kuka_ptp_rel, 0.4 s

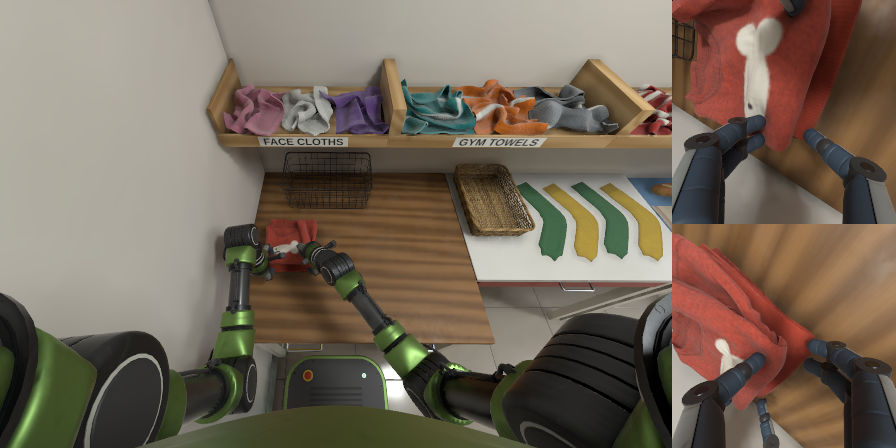R joints -36 -2 92 13 -29 168, 486 103 838, 26 29 -92, -70 -60 -38, 43, tips 0 -29 145, 12 33 146, -12 28 146. L joints 6 -2 101 8 -113 5, 483 236 838, 43 -3 -90, -89 -20 -42, 41, tips 0 30 146, 12 -28 147, -12 -28 147. Torso joints 687. Base. Head 0 57. Camera 102 1 1679, 54 0 -84, 0 -100 0

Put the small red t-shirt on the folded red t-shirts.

R: PTP_REL {A1 -0.74, A2 -0.95, A3 1.86, A4 -1.66, A5 -0.73, A6 1.89}
R: GRIP(40.3)
R: SET_index({index_x 0.0, index_y -4.7, index_z -0.1})
L: PTP_REL {A1 0.17, A2 -0.98, A3 2.01, A4 0.02, A5 -1.04, A6 -0.02}
L: GRIP(39.9)
L: SET_thumb({thumb_x 0.0, thumb_y -1.1, thumb_z 0.0})
